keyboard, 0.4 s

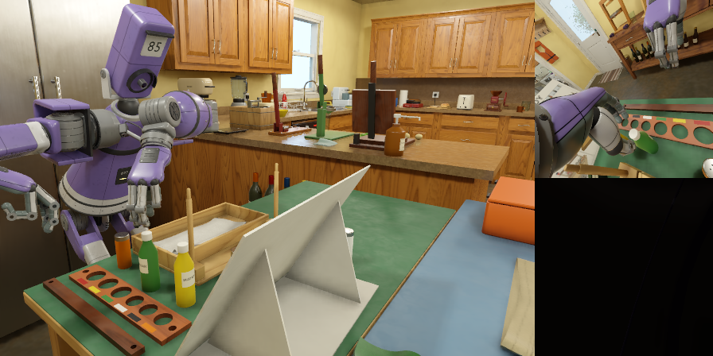R -433 249 567, 0 100 0, 77 0 64, 76, tips 15 1 124, 23 92 125, 6 92 125, -10 40 66. L -244 259 669, 0 100 0, -3 0 100, 42, tips 15 -19 125, 24 -75 125, 6 -75 125, -10 -40 66. Base. Camera 424, 0 26 97, 100 -1 0

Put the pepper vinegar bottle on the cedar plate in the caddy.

L> d1 f7 s1
